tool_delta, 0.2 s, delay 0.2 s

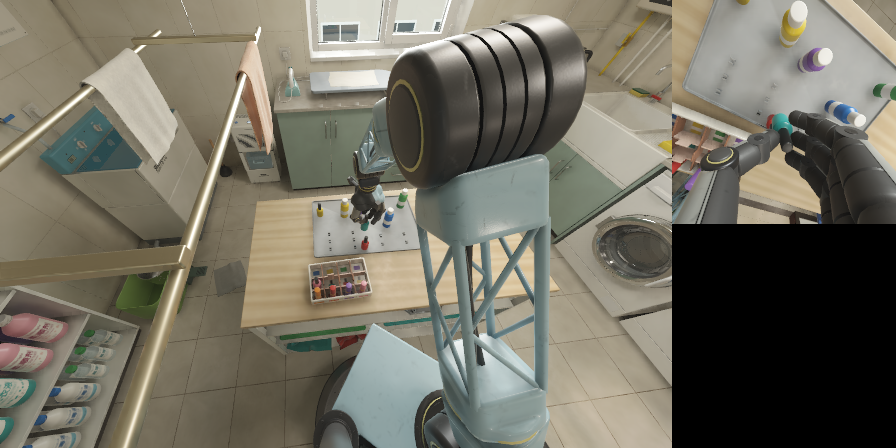R 118 698 554, 8 99 7, 83 -11 55, 12, tips 0 -18 176, 30 14 178, 0 18 179, -30 13 177. Base. Head 31 53. Camera 875, 0 80 60, 100 0 0

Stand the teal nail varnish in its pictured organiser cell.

R447380487500500493488t500504499i500500499m500495498r500500500 B500500500 E499500
